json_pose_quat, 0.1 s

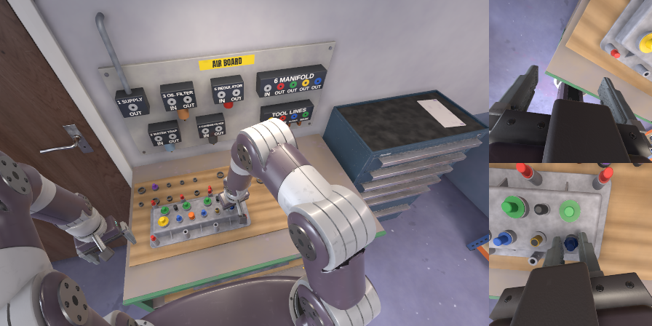R 457 -70 91, 26 7 -96, 26 -97 0, 25. L 347 298 167, 0 0 -100, 36 -93 0, 94. Base. Camera 18 -17 850, 63 -15 -76, -23 -97 0
{"right": {"position": [0.457, -0.070, 0.091], "rotation": [0.015, -0.982, -0.131, -0.133], "gripper": 0.025}, "left": {"position": [0.347, 0.298, 0.167], "rotation": [0.000, -0.984, -0.180, 0.002], "gripper": 0.094}, "base": [0.000, 0.000, 0.000]}

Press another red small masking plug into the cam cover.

{"right": {"position": [0.461, -0.072, 0.107]}}
